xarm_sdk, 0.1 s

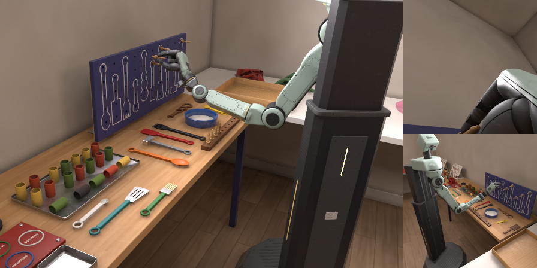R 463 636 324, 50 86 2, 40 -26 88, 0, tips 19 43 148, 22 65 150, 8 54 76, -13 52 68. Base. Camera -1281 648 744, 90 -11 -42, -10 -99 5
arm.set_servo_cartesian([463.1, 635.7, 323.6, 88.6, -28.4, 150.5])
arm.set_gripper_position(0)
arm.move_thumb(19.2, 43.2, 148.2)
arm.move_index(22.0, 65.3, 150.1)
arm.move_middle(8.1, 54.3, 76.2)
arm.move_ring(-13.3, 51.7, 67.6)
base.move(0.0, 0.0, 0.0)

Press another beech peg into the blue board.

arm.set_servo_cartesian([471.9, 654.9, 330.0, 86.5, -30.2, 149.5])
arm.move_thumb(21.1, 55.7, 144.5)
arm.move_index(24.0, 51.3, 145.0)
arm.move_middle(8.1, 54.3, 76.1)
arm.move_ring(-13.3, 51.8, 67.6)
base.move(0.1, 0.0, 0.0)
